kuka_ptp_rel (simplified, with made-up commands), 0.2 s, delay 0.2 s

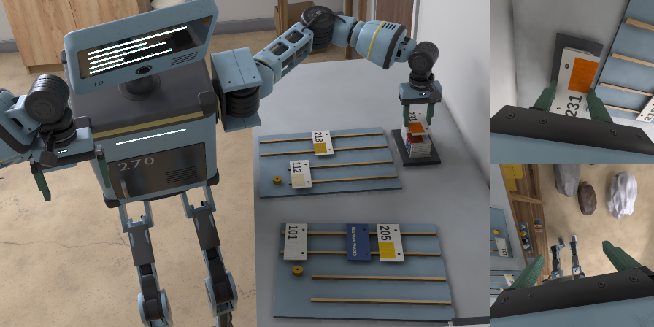R joints 141 37 -70 106 -60 115 -101, 398 -167 363, 0 0 -100, 0 -100 0, 110. L joints 99 129 -89 84 104 -78 -61, 72 769 100, 0 0 -100, -24 -97 0, 55. Torso joints 395. Base. Camera 1407 1 1088, -79 14 -59, 24 97 -9

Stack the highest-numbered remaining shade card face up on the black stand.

L: PTP_REL {A1 0.41, A2 -0.40, A3 -1.26, A4 -0.14, A5 -0.15, A6 0.99, A7 0.04}
L: GRIP(47.0)
